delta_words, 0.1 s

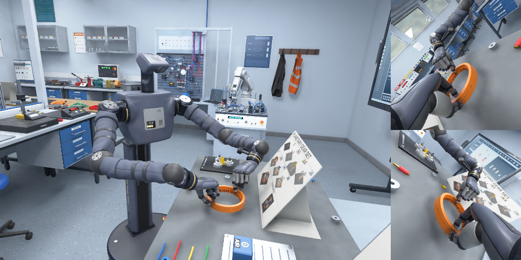R 80 515 781, 37 93 2, 76 -31 57, 0, tips 15 34 124, 17 54 125, 6 44 64, -10 41 57, -22 41 52. L 198 514 870, -12 93 -35, 76 31 57, 0, tips 15 -37 124, 16 -55 126, 6 -44 64, -10 -41 57, -22 -41 51. Base. Camera 562, 1 28 96, 100 -3 0

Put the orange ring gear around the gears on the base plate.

R left 11 up 26 away 13 open 1t501509497i502489496m500501499r499501499l500500500 L left 11 up 27 away 13 tipaway 0 open 1t501490496i502512495m500499499r500500500l500500500
